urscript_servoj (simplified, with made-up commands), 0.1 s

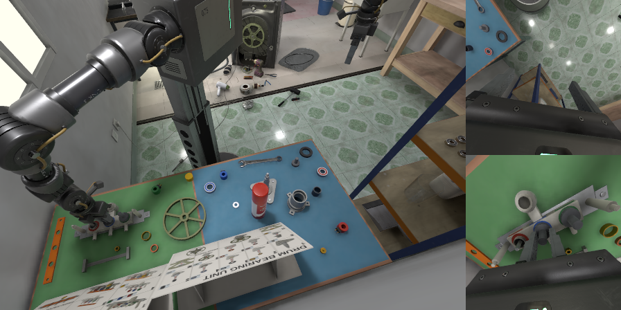R joints 1 92 -114 91 24 1 151, -33 -678 62, 0 0 -100, 87 49 0, 24. L joints 118 31 -121 93 -72 22 149, 564 288 384, 0 0 -100, 0 100 0, 110. Torso joints 940. Base. Camera 589 -645 852, -34 48 -81, 86 50 -6
right: servoj([0.0097, 1.6074, -1.9882, 1.5833, 0.4114, 0.0208, 2.6295])
right: rq_move(199)
left: servoj([2.0523, 0.5445, -2.1187, 1.6253, -1.2653, 0.3921, 2.5984])
left: rq_move(0)
set_torso([0.940])
set_base([0.000, 0.000, 0.0000])

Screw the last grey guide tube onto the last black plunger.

right: servoj([0.0090, 1.6079, -1.9891, 1.5818, 0.4127, 0.0215, 2.6313])
right: rq_move(187)
left: servoj([2.0525, 0.5445, -2.1185, 1.6261, -1.2654, 0.3919, 2.5992])
set_base([0.000, 0.000, -0.0002])
